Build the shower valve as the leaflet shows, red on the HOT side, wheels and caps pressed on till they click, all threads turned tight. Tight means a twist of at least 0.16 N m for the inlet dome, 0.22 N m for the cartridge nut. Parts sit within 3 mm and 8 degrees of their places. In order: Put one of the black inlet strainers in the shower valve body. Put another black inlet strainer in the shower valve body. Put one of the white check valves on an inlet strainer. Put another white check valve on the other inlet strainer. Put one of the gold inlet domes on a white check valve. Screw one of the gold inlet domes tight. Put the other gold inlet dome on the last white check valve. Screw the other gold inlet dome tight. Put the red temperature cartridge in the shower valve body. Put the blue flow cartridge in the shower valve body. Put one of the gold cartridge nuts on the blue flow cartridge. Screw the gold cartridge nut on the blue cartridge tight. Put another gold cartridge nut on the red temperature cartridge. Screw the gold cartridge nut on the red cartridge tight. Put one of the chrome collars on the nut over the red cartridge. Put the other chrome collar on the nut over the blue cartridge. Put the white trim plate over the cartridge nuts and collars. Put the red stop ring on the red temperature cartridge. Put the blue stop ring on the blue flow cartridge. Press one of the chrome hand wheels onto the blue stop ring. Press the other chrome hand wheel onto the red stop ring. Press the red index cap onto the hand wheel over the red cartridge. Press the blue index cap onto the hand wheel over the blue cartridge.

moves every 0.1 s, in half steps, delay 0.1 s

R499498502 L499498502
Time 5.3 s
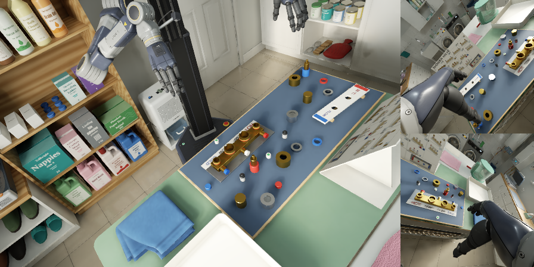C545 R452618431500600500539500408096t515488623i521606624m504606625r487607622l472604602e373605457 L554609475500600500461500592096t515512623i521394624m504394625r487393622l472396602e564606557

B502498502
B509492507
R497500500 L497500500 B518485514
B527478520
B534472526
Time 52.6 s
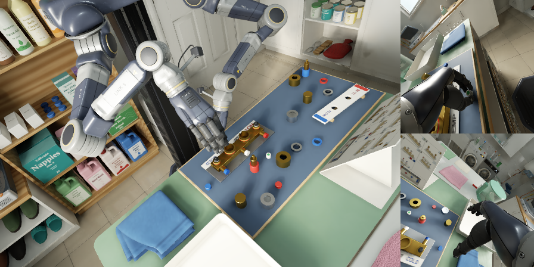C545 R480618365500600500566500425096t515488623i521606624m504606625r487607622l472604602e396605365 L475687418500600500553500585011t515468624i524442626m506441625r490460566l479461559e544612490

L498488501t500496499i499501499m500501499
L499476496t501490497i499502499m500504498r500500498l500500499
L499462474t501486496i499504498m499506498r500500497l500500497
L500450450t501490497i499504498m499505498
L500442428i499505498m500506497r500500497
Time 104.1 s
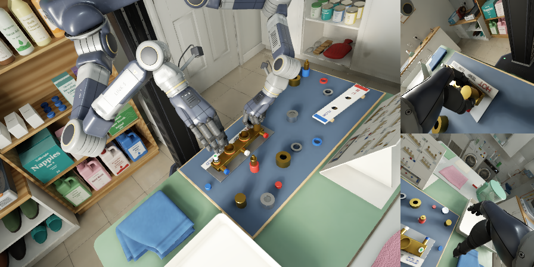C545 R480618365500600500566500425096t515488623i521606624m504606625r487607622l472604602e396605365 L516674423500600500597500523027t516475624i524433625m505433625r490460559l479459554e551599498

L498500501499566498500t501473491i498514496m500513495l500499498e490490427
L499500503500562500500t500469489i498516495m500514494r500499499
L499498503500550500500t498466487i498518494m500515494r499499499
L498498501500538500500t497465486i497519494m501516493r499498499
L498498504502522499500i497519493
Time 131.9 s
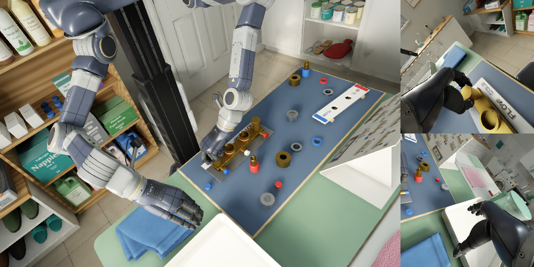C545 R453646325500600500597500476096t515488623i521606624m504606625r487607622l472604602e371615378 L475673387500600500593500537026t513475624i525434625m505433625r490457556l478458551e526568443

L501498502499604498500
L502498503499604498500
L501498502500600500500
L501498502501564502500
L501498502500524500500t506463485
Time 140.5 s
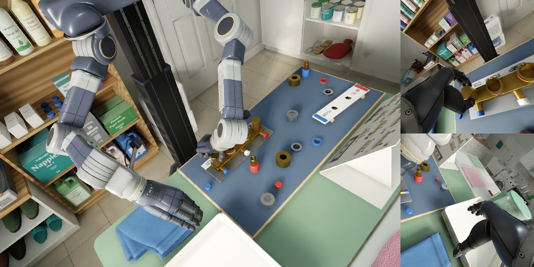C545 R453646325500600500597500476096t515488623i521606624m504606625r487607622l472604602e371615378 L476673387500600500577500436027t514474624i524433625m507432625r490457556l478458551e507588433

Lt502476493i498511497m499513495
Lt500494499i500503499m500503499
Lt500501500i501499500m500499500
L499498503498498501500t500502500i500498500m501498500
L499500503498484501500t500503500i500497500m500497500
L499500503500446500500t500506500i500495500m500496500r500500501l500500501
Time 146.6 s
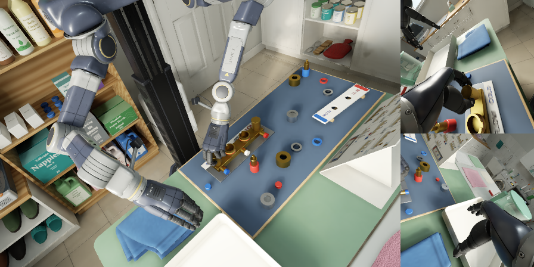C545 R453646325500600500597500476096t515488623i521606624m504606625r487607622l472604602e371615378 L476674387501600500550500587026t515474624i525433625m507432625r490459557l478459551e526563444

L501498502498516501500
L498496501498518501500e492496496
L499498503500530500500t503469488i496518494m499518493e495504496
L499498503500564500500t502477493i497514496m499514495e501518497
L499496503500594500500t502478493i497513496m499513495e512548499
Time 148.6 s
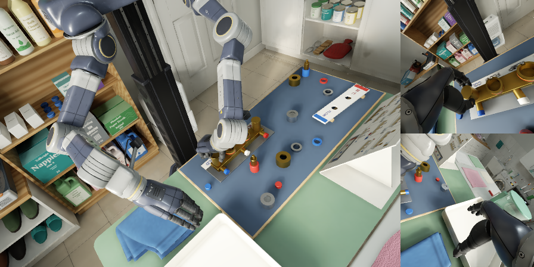C545 R453646325500600500597500476096t515488623i521606624m504606625r487607622l472604602e371614378 L476674387500600500576500436030t515476624i524431626m506431626r490457556l478459551e506587433

L501500504500440500500t500506500i500495500m500495500r500501501l500501501
L499498503500406500500i500493500m501494500r500501502
L499496503498394501500i500496500m501496500r500502506l500501504
L496496505498392501500i499499500m500499500r500501504
L496496505498392501500l501501506
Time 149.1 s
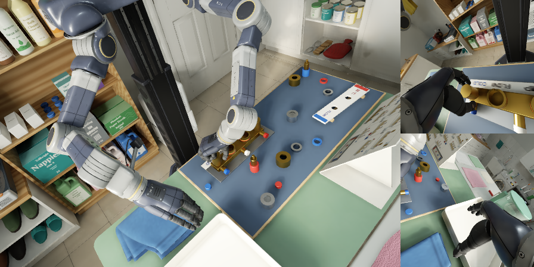C545 R454646325500600500597500476096t515488623i521606624m504606625r487607622l472604602e371615378 L476674387501600500599499490043t515482624i524424625m506424625r490458558l478460552e524582442

L495496503498390501500r500502503
L495498503500390500500t500499500r500502503l501501504
L498498504499406503500r500501503l500500502
L499496503498444501500r500500502
L499498503498474501500
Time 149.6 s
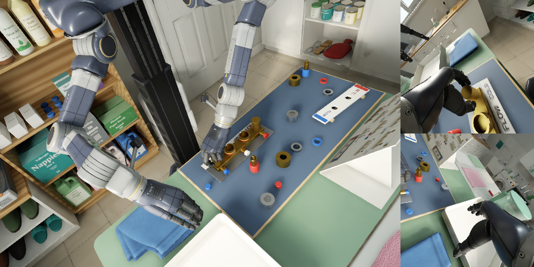C545 R453646326500600500597500476096t515488623i521606624m504606625r487607622l472604602e371615378 L476674387500600501564500577042t515482624i523425625m506425625r490461564l479461559e526563444

L500498500498484501500r500499501e493494497
L501498502497486499500r500499501e504506502
L502498506501484497500e504506502
L503500508502486499500
L499500506500486500500
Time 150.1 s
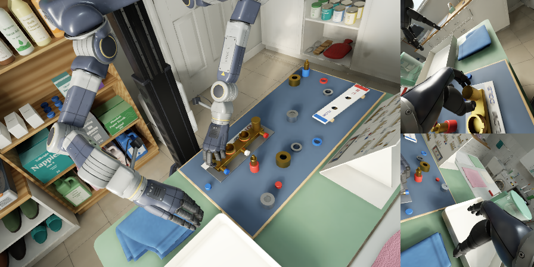C545 R453646326500600500597500476096t515488623i521606624m504606625r487607622l472604602e371615378 L476674387500600500548500588042t515482624i523425625m506425625r490460566l478461559e524561443

L499500503500486500500
L499500503500486500500
L499498503500486500500
L499498503500486500500
L499498503500486500500
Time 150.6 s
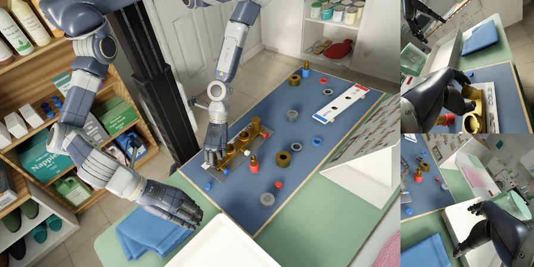C545 R453646325500600500597500476096t515488623i521606624m504606625r487607622l472604602e371615378 L476674387500600500535500593042t515482624i523425625m506425625r490460566l478461559e525562443

L499500503500486500500
L499500503500486500500e506514501
L499498503500472500500
L499498503500436500500e498534494
L499500503499406498500e492570488
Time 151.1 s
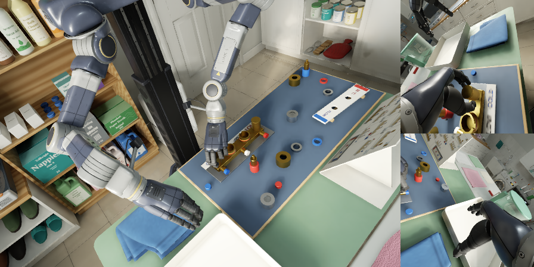C545 R453646325500600500597500476096t515488623i521606624m504606625r487607622l472604602e371615378 L476674387500600500518500598042t515482624i523425625m506425625r490460566l478461559e526565443

L499500503499394498500e485596488
L501500504500392500500
L501500504500392500500e441564469
L499500503501392497500
L498500501501392497500e425544471
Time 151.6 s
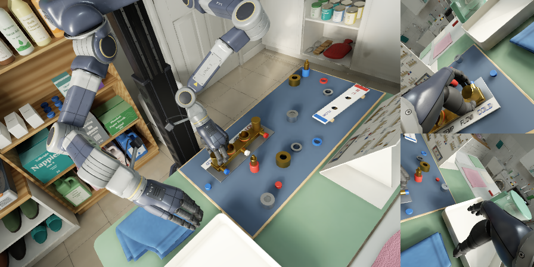C545 R453646326500600500597500476096t515488623i521606624m504606625r487607622l472604602e371615378 L476674387499600500430499572042t515482624i523425625m506425625r490460566l478461559e519585439

L499500503502410499500
L499498503500452500500
L501498504500486500500
L502498503
hold
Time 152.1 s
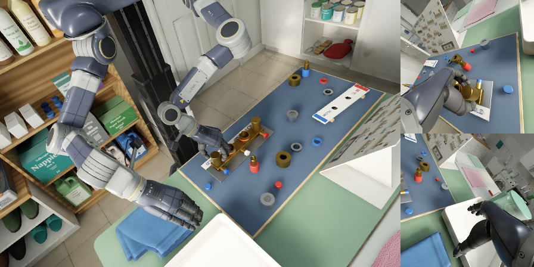C545 R453646325500600500597500476096t515488623i521606624m504606625r487607622l472604602e371615378 L476674387500600501401499517042t515482624i523425625m506425625r490460566l478461559e507592434

hold
hold
L500498500
L500498500
hold
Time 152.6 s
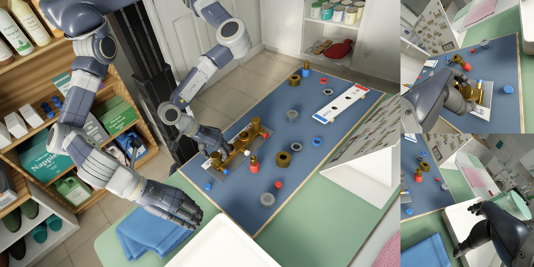C545 R453646325500600500597500476096t515488623i521606624m504606625r487607622l472604602e371615378 L476674387500600501402500517042t515482624i523425625m506425625r490460566l478461559e507592434

hold
Lt500498500i500502500m500503500
Lt500496500i500505500m500505500
Lt500496500m500505500
Lt500496500i500505500m500505500
Lt500497500i500505500m500505500
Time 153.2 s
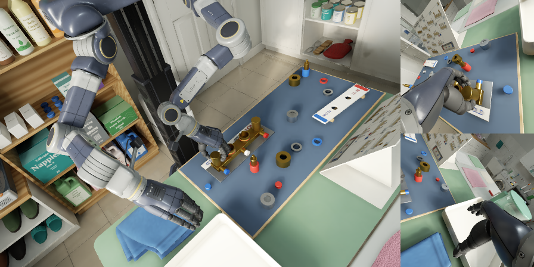C545 R453646326500600500597500476096t515488623i521606624m504606625r487607622l472604602e371615378 L476674387500600501402499517034t515478624i523429625m506430625r490460566l478461559e506592434

L499500503500504500500t500501500i500505500m500505500
L499500503500512500500t500501500i501500500m500501500
L499500503500526500500t501486497i499506498m500506497r500500499l501500499e514486503
L499498503498558501500t502472492i498513496m500513494r500500497l501500497
L499498503498588501500t502471491i498513496m500514494e559464521
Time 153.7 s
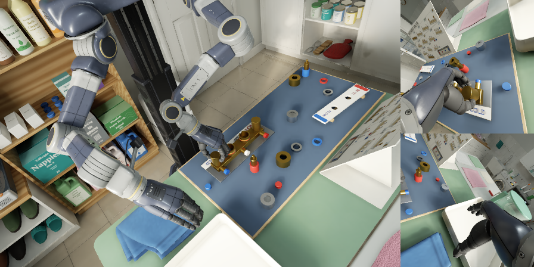C545 R453646326500600500597500476096t515488623i521606624m504606625r487607622l472604602e371615378 L476674387500600501406499533029t515476624i524433625m506432625r490460565l479461559e508591435

L501498502498602501500t502474492r500500497
L501498502500604500500t502472491i499514496m500515495r500500497l500500498e568454534
L501498502500604500500t503468489i498515496m500516494l500500498e558450533
L501498502498604501500t503465487i498517495m500517493r500500497l501499498
L501498504498604501500t503464485i497517494m499518492r500500497l501499498e556466544
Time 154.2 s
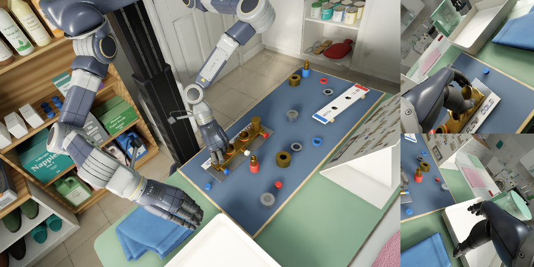C545 R453646326500600500597500476096t515488623i521606624m504606625r487607622l472604602e371615378 L476674387500600501473499596027t516476624i524434625m506434625r490460561l479461555e525580442

L501500504498598501500l500499498
L501498502498566501500r500499498l500500498
L501498502500532500500e485462488
L501498502500518500500t502465486r499499499l500499498
L501498502500516500500
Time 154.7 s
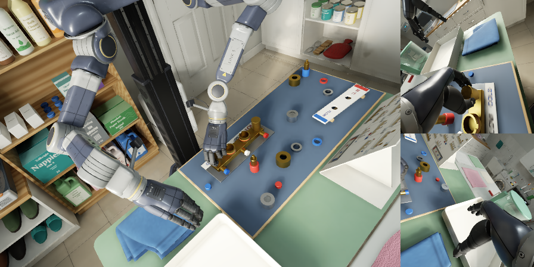C545 R453646325500600500597500476096t515488623i521606624m504606625r487607622l472604602e371615378 L475674387501600500536499593026t516475624i524433625m505433625r491459558l479460552e530569447

L501498502500514500500r499499499
L501498502500514500500
L501498502500516500500
L501498502500516500500t501465486r500498499
L501498502498516501500
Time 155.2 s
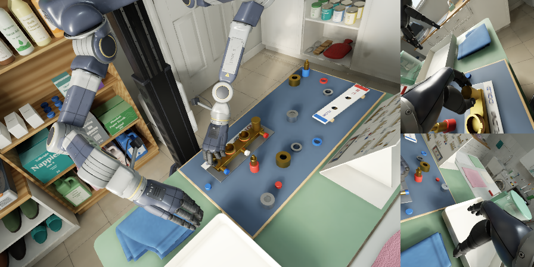C545 R453646326500600500597500476096t515488623i521606624m504606625r487607622l472604602e371615378 L475674387501600500549499587026t516475624i524433625m505433625r490458557l478458551e527564444

L501498502498516501500
L500496500498516501500
L500496500500516500500e488494493
L500498500500528500500
L500498500500562500500e504520499
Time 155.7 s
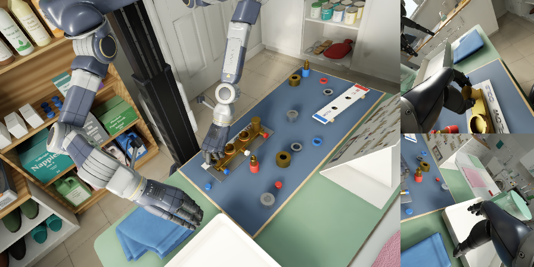C545 R453646326500600500597500476096t515488623i521606624m504606625r487607622l472604602e371615378 L475674387500600499562501578026t516475624i524434625m505434625r490457556l478458551e523561442

L498498501500590500500e515544504
L498496501500602500500e513570501
Re503504498 L500496500500604500500e499590496
L501498502500604500500e468586478
L503498501500604500500
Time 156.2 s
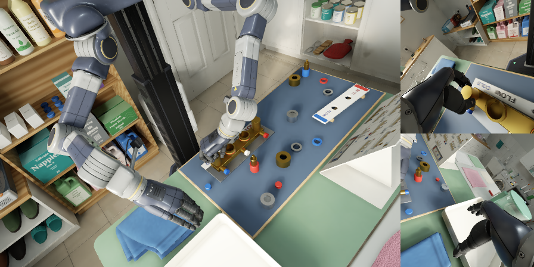C545 R453646325500600500597500476096t515488623i521606624m504606625r487607622l472604602e371615377 L475674387500600500600500503026t516475624i524433625m505434625r490457556l478458551e525575442

L502498499497604499500t500465486e408562453
L500498500498592501500
L501498502500552500500
hold
hold
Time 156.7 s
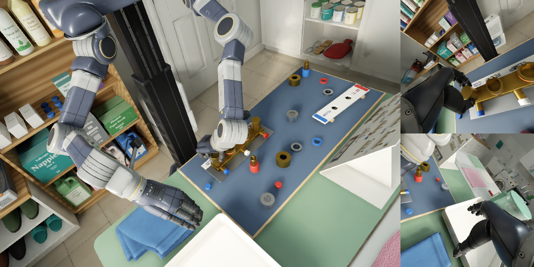C545 R453646325500600500597500476096t515488623i521606624m504606625r487607622l472604602e371615378 L476674387500600500577500436026t515475624i524433625m505433625r490457556l478458551e506588433

hold
Lt500477492i499512496m501512495
Lt500494499i500503499m500503499
Lt500501500i500499500m500499500
L501498502500492500500t500503500i499498500m499499500
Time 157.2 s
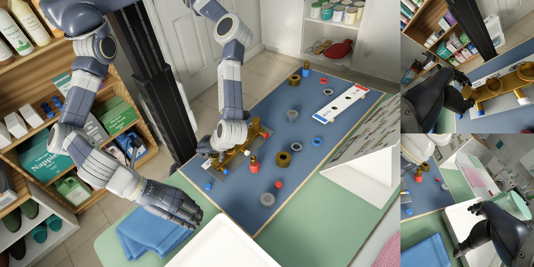C545 R453646326500600500597500476096t515488623i521606624m504606625r487607622l472604602e371615378 L476674387500600500577500436028t515475624i525432625m505432626r490457556l478458551e506588433

L501498502500456500500t500503500i499497500m500498500
L499500503499418498500t500506500i499495500m500496500r500501501l500500501
L499498503498400501500t500506500i500493500m501493500r500502503l500501503
L501498504498396501500t500504500r500504504l501503504
L498496504498394501500t500501500i500499500m501498499r500502506l501502505
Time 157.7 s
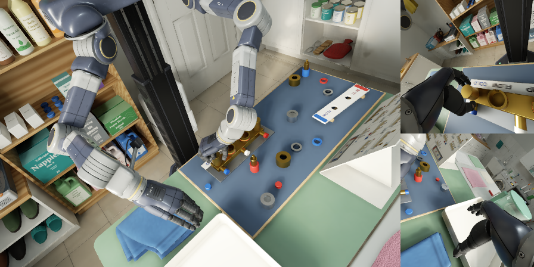C545 R453646325500600500597500476096t515488623i521606624m504606625r487607622l472604602e371615378 L476674387501600500600499491042t515482624i524424625m505425626r490458558l478459553e522583440

L495496503498394501500l500501503
L495498503498396501500r500500503l500500502
L498498504498404501500r500500502l500500502
L501498504498440501500r500500502
L502498503500478500500r500500502l501500502
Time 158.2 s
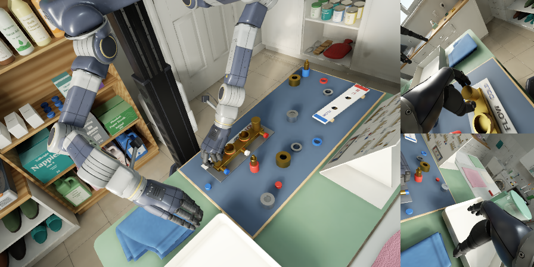C545 R453646326500600500597500476096t515488623i521606624m504606625r487607622l472604602e371615378 L476674387501600500567500574043t514482624i524425625m506425625r490460564l478461557e528566445

Lr500500502
hold
Ll500500501
hold
L498500504
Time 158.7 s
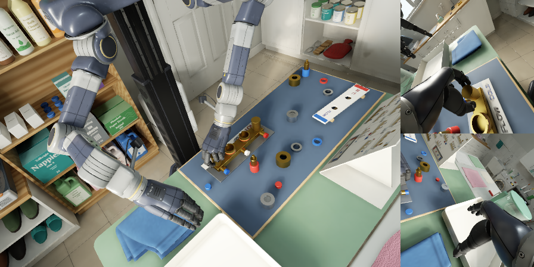C545 R453646326500600500597500476096t515488623i521606624m504606625r487607622l472604602e371615378 L476674387500600500564499577043t514482624i524425625m506425625r490460566l479461559e526563444

L497500507
hold
hold
L501498502
hold
Lt501495500i500505500m500504500
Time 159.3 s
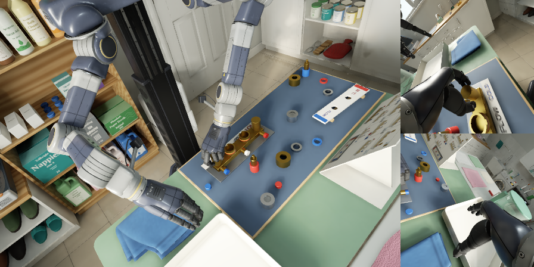C545 R453646326500600500597500476096t515488623i521606624m504606625r487607622l472604602e371615378 L476674387501600501564499577043t514482624i524425625m506425625r490460566l479461560e526563444

hold
Li500505500m500504500
L499498503498502501500t500497500i500505500m500504500
Lt500497500i500505500m500504500
Lt500497500i500503500m500504500
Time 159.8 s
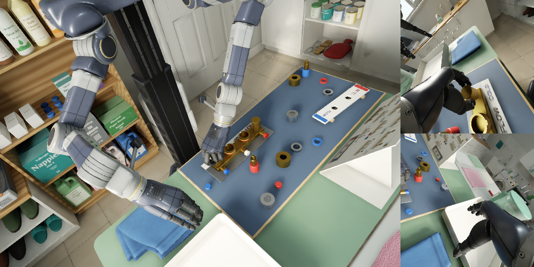C545 R453646325500600500597500476096t515488623i521606624m504606625r487607622l472604602e371615378 L475674387500600500565500576032t515478624i524430625m506429625r490460566l479461560e526564444

Lt500495499i500504499m500502499
Lt501481495i499511497m500508497r500499498l500499498
L501500504500502500500t503468489i498517494m500514494r500500497l501500497
Lt504465486i497519493m499517493r500500497l501500497
L499498503500506500500t504465486i497520493m499517493r500500497l501499497
L499498503500516500500r500500497l501500498
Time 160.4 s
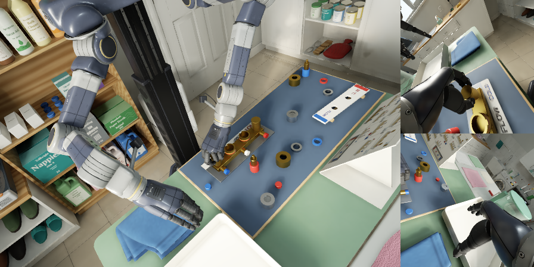C545 R453646325500600500597500476096t515488623i521606624m504606625r487607622l472604602e371615378 L476674387500600500565500576027t516474624i524433625m506432624r490460563l479461557e527564444

L499498503500534500500r500500497l500500498
L499498503500556500500t503465486r500500497l500500498
L499498503500568500500
L499498503498572501500r500499497l500499498
L499498503498570501500
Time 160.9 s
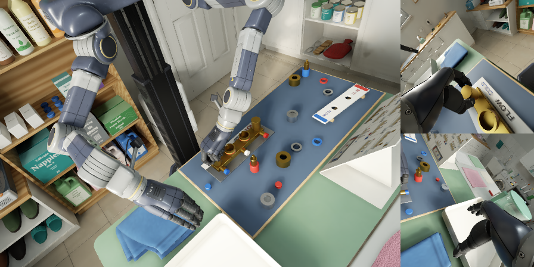C545 R453646326500600500597500476096t515488623i521606624m504606625r487607622l472604602e371615378 L476674387501600500589499545026t516474624i524433625m505432624r490460559l479460554e532575448

L499498503500564500500
L501498504500556500500m501516494r500499499l500499499
L499498506500544500500
L499498506500530500500
L500498507t498465485m500515494r499499499l500499499
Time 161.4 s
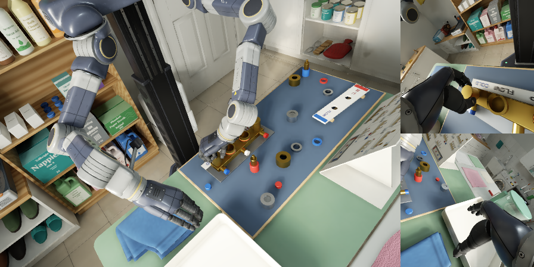C545 R453646325500600501597500476096t515488623i521606624m504606625r487607622l472604602e371615378 L476674387500600499600500491026t519474624i524433625m506433624r490459557l478459552e525583443

hold
hold
Lt496465486r500499499
L500498507502508499500
L500498507502522499500
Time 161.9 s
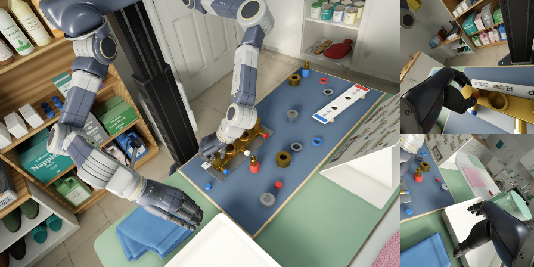C545 R453646325500600500597500476096t515488623i521606624m504606625r487607622l472604602e371615378 L476674387500600499599500485026t520474624i524432625m505433625r490457556l478458551e524584442

L500498507500524500500t495465486
hold
hold
L502498506500512500500
L502500506500520500500
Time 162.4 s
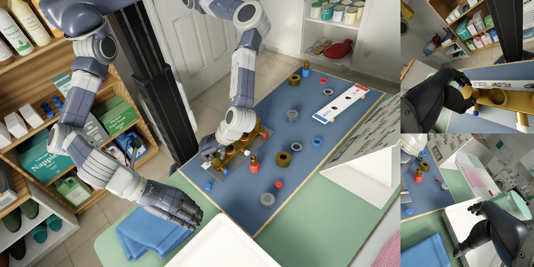C545 R453646325500600500597500476096t515488623i521606624m504606625r487607622l472604602e371615378 L476674387500600499596500473026t519474624i524433625m505433625r490457555l478458551e521585440

L501500504502514499500t495465485
hold
L501498504500504500500
Lt493465485
hold
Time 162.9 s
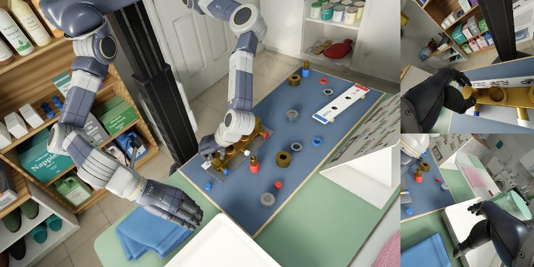C545 R453646326500600500597500476096t515488623i521606624m504606625r487607622l472604602e371615378 L476674387500600500594500465026t519474624i524433625m505433625r490457555l478458551e518586439

L501498504500504500500
L501498504500516500500
L501498504500526500500
L498498501498518501500
Lt492466486i497517495m501517493
hold
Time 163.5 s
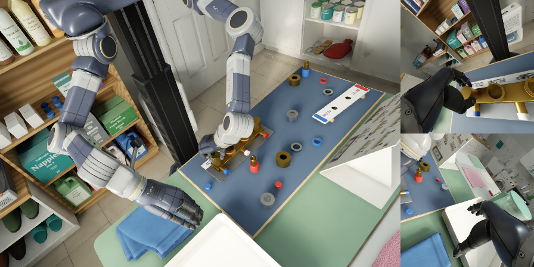C545 R453646326500600500597500476096t515488623i521606624m504606625r487607622l472604602e371615378 L476674388500600500589500455025t518474624i524435625m505432625r490457555l478458551e515587437

hold
L498498501499516498500
L497498499499528498500
L497498499498522501500
Lt489465485
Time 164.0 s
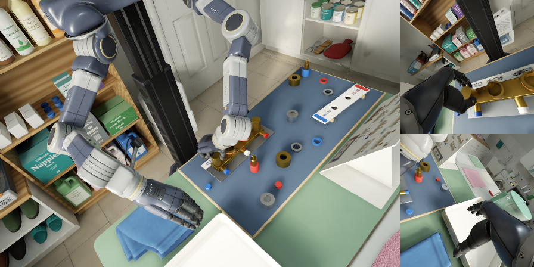C545 R453646326500600500597500476096t515488623i521606624m504606625r487607622l472604602e371615378 L476674388500600500584500445025t520474624i524435625m506432625r490457555l478458551e512588435

hold
hold
Lt497474491i498511496m499513495
Lt497491498i500503499m500505499
Lt501501500i500499500m500499500
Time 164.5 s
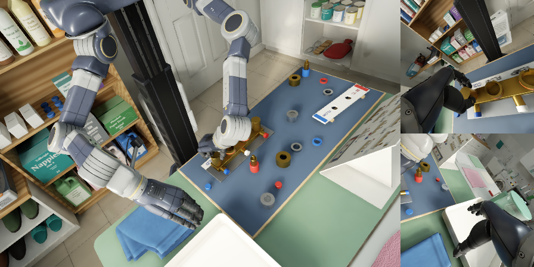C545 R453646326500600500597500476096t515488623i521606624m504606625r487607622l472604602e371615378 L476674388500600500583500444025t518474624i524436625m507431625r490457555l478458551e511588435

L497500495499500498500t500502500i500498500m500498500
Lt499503500i500497500m500497500
L497498499498498501500t498504500i500497500m500497500
Lt497507500i499492500m499493500r500502504l500502503
Lt496506500i499491500m499496500r500501503l501503505
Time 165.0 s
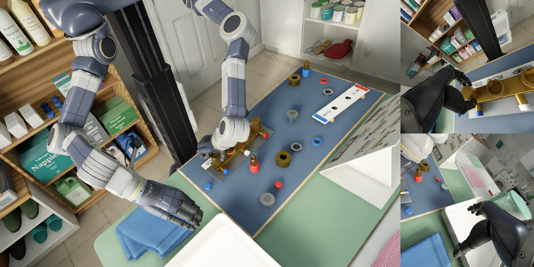C545 R453646325500600500597500476096t515488623i521606624m504606625r487607622l472604602e371615378 L475674387500600500583500444035t519479624i524431625m507427625r490457556l478458551e510588435

Lt497503500i499495500m499499500r500502507l501503505
Lt498500500i500499500r500501504l501501505
hold
Lr500500502l500500503
L501490504r500500502
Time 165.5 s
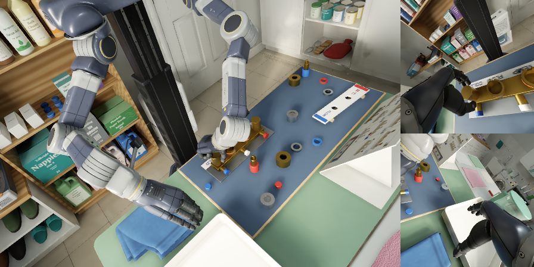C545 R453646326500600500597500476096t515488623i521606624m504606625r487607622l472604602e371615378 L475674387500600500583500444043t515482624i524424625m506425625r490460562l479461558e511588435

L501474504r500500502
L507460503500492500500r500500502e516468502
L516452499500478500500r500500502
L537456494500462500500
L563466490500446500500
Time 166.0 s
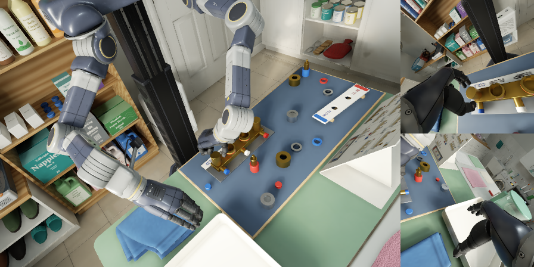C545 R453646325500600500597500476096t515488623i521606624m504606625r487607622l472604602e371615378 L478665387500600500589500454043t515482624i524424625m506425625r490460566l478461559e516582436

L584476485500434500500
L593484484500430500500
L590496483500432500500
L581508485498438501500
L561520491498448501500
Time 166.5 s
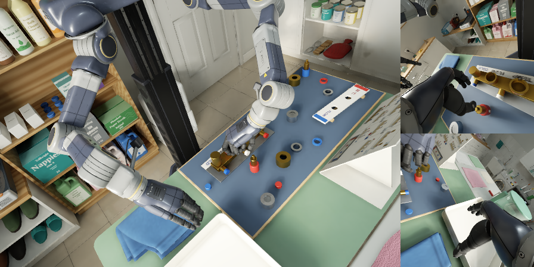C545 R453646326500600500597500476096t515488623i521606624m504606625r487607622l472604602e371615378 L501661381500600500599500514043t515482624i524424625m506425625r490460566l478461559e533576449

L536528496500462500500
L514524500500476500500
L504510502
L501500504499498498500
L499498503
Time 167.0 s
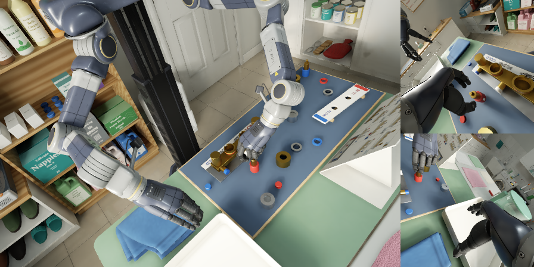C545 R453646325500600500597500476096t515488623i521606624m504606625r487607622l472604602e371615378 L508667380500600500592500539043t515482624i524424625m506425625r490460566l478461559e538579454

hold
hold
L499512503
L498530501
L497548502
L499556503
